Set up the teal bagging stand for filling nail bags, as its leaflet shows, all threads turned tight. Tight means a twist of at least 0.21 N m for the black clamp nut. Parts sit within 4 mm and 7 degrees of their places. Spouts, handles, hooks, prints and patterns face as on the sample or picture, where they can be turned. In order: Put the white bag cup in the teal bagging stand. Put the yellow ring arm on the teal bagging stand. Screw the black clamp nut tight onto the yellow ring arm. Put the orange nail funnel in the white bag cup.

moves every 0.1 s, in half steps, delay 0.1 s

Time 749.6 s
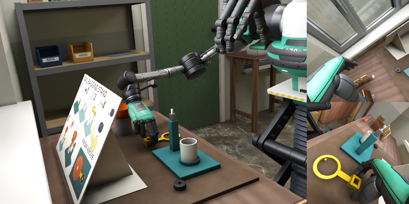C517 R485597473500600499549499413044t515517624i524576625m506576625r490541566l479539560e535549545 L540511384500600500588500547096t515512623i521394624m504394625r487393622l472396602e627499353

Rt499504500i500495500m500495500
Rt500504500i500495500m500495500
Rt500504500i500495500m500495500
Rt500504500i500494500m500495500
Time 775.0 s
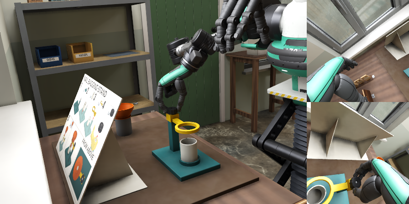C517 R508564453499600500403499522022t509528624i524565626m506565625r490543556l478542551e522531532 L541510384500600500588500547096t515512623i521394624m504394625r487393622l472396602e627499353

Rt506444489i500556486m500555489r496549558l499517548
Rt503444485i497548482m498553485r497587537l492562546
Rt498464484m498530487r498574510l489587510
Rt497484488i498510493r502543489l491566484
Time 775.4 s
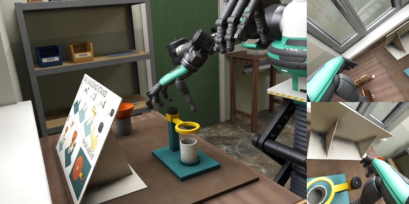C517 R507565453499600500403500523096t518474615i522624611m505621614r486605615l474578606e522531531 L540510384500600500588500547096t515512623i521394624m504394625r487393622l472396602e627499353

Rm499506496r501515492l497528480
R501498502t499499499i500499501m500500501r501503500l502500501
R498486504t500509507i500493506m500493506r500493507l504491509e496486505
R491470509t500512509i500489509m500488509r500489509l503492508e494472512
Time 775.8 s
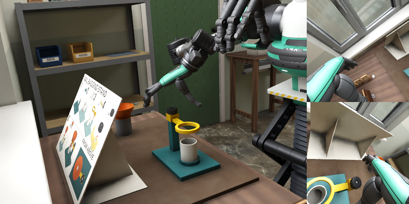C517 R508564453500600500403500523096t515465608i521628608m504627611r487628607l470620589e522531531 L541510384500600500588500547096t515512623i521394624m504394625r487393622l472396602e627499353

R475470528500498500500t500512508i500489509m500489508r500489508l501497503e496458535
R455482550500496500500i500495504m500495504r500494504l500497503e504458561
R440494568499494498500t500504502i500495503m500497502r500496503e516470577
R433500575499494498500t500500501e525480583
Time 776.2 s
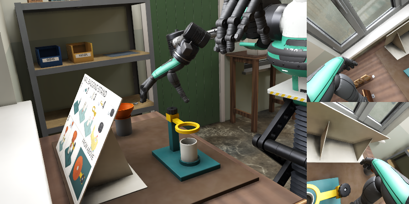C517 R501559460500600500402500521096t515479618i521617617m504616620r487616616l472614595e522524538 L541510384500600500588500547096t515512623i521394624m504394625r487393622l472396602e627499353

R430506577500494500500t500492496i500499501e530484579
R429508576501494502500t500497498i500499501
R430510575501494502500t500505501m500499500
R432512576500494500500t500517506i500492503m500495501
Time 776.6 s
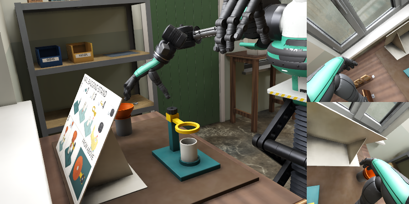C517 R486561476500600500401500517096t515475616i521615619m504615620r487615617l472612597e528520555 L541510384500600500588500547096t515512623i521394624m504394625r487393622l472396602e627499353

R432514576500494500500t500500501i500499500m500500501
R432516576500496500500t500500501i500498501m500500501
R434518572501496502500t500508502i500495502m500498501
R440520568501496502500t500498499i500502500m500501500
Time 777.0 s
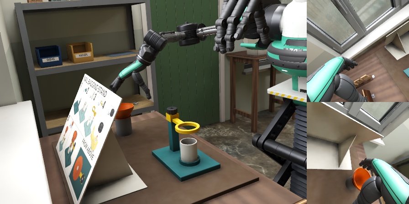C517 R471564492501600500401501513096t515482620i521612620m504613621r487615617l472612597e534518565 L541510384500600500588500547096t515512623i521394624m504394625r487393622l472396602e627499353

R454522553500496500500m500502499
R467522536500498500500i500505498
R482514520
R495506506501500502500
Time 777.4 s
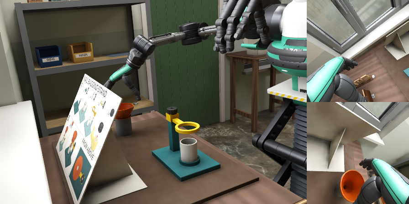C517 R462569502501600500401501510096t515480619i521614620m504614621r487615617l472612597e537517569 L541510384500600500588500547096t515512623i521394624m504394625r487393622l472396602e627499353

hold
hold
hold
hold
R499512498t500505503i500495503m500495503r500495503l500497502
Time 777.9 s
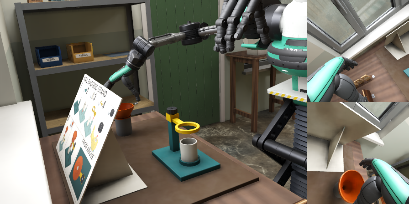C517 R461569503500600500401500510096t515480619i521614620m504615621r487615617l472612597e538518569 L541510384500600500588500547096t515512623i521394624m504394625r487393622l472396602e627499353

R499524498t500506503i500494503r500494503l500496503
R499532498t500506503i500494503m500495503r500494503l500496503
R499532498t500505502i500494502m500495502r500495502l500496503
R500528500i500496502m500495502r500495501l500494504
